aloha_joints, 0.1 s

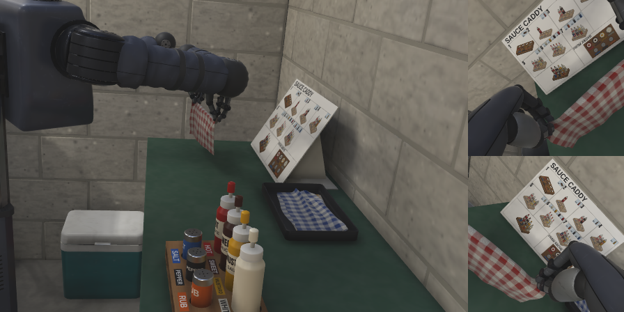R joints 81 9 -88 86 40 -90 90, 601 27 182, 6 -2 -100, 97 -23 6, 0, tips 15 42 125, 23 48 125, 5 50 127, -10 43 56, -22 42 51. L joints 57 40 -46 82 62 -65 0, 667 228 182, 5 -3 -100, -87 48 -6, 0, tips 15 -43 123, 20 -57 126, 4 -55 124, -12 -50 121, -28 -52 109. Torso joints 786. Base. Camera -407 -1200 605, 63 70 -33, 76 -64 9
[0.997, 0.691, -0.801, 1.427, 1.076, -1.141, -0.009, 0.00, 0.015, -0.043, 0.123, 0.020, -0.057, 0.126, 0.004, -0.055, 0.124, -0.012, -0.050, 0.121, -0.028, -0.052, 0.109, 1.405, 0.161, -1.532, 1.505, 0.700, -1.575, 1.564, 0.00, 0.015, 0.042, 0.125, 0.023, 0.048, 0.125, 0.005, 0.050, 0.127, -0.010, 0.043, 0.056, -0.022, 0.042, 0.051, 0.786, 0.000, 0.000, 0.000]

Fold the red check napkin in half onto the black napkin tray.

[0.979, 0.703, -0.810, 1.543, 0.989, -1.178, 0.162, 0.00, 0.017, -0.058, 0.117, 0.020, -0.044, 0.121, 0.004, -0.052, 0.123, -0.012, -0.051, 0.121, -0.028, -0.052, 0.109, 1.415, 0.246, -1.528, 1.595, 0.715, -1.538, 1.511, 0.00, 0.018, 0.063, 0.116, 0.021, 0.040, 0.121, 0.005, 0.037, 0.119, -0.010, 0.043, 0.056, -0.021, 0.042, 0.051, 0.786, 0.000, 0.000, 0.000]
